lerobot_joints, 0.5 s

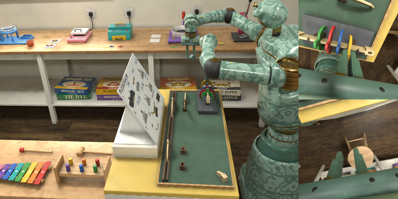R joints 125 57 -104 100 -114 112 -85, 525 -316 180, 0 0 -100, 100 1 0, 24. L joints 107 -1 -86 92 132 -116 -47, 432 -79 143, 0 1 -100, 2 -100 -1, 5. Torso joints 215. Base. Camera 516 1536 927, 13 -86 -49, -99 -12 -5
{"right_j1.pos": 125.0, "right_j2.pos": 56.6, "right_j3.pos": -104.3, "right_j4.pos": 99.8, "right_j5.pos": -114.4, "right_j6.pos": 111.5, "right_j7.pos": -85.1, "right_grip.pos": 22, "left_j1.pos": 106.9, "left_j2.pos": -0.7, "left_j3.pos": -85.9, "left_j4.pos": 91.8, "left_j5.pos": 131.9, "left_j6.pos": -115.7, "left_j7.pos": -47.5, "left_grip.pos": 5, "t1.pos": 214.5, "forward.pos": 0.0, "left.pos": 0.0, "turn_left.pos": 0.0}

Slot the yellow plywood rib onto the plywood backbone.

{"right_j1.pos": 125.0, "right_j2.pos": 56.6, "right_j3.pos": -104.3, "right_j4.pos": 99.8, "right_j5.pos": -114.4, "right_j6.pos": 111.5, "right_j7.pos": -85.1, "right_grip.pos": 22, "left_j1.pos": 104.7, "left_j2.pos": -0.5, "left_j3.pos": -86.8, "left_j4.pos": 92.5, "left_j5.pos": 129.1, "left_j6.pos": -114.6, "left_j7.pos": -47.7, "left_grip.pos": 0, "t1.pos": 214.5, "forward.pos": 0.1, "left.pos": 0.0, "turn_left.pos": 0.0}
